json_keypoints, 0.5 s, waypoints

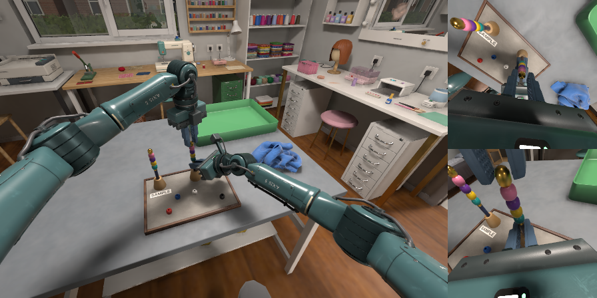R 590 184 80, 38 82 -44, 91 -42 0, 10. L 591 186 181, 0 0 -100, 83 -56 0, 20. Base. Camera 115 12 524, 79 11 -61, 14 -99 0
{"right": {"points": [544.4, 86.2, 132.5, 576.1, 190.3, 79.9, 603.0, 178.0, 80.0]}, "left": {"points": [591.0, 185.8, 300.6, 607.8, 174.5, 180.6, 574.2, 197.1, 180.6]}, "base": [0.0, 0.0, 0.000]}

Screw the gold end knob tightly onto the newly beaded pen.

{"right": {"points": [544.5, 86.2, 132.5, 580.6, 188.2, 79.7, 598.8, 179.8, 79.8]}, "left": {"points": [591.4, 186.0, 300.9, 589.7, 172.0, 180.9, 592.8, 200.3, 180.9]}}
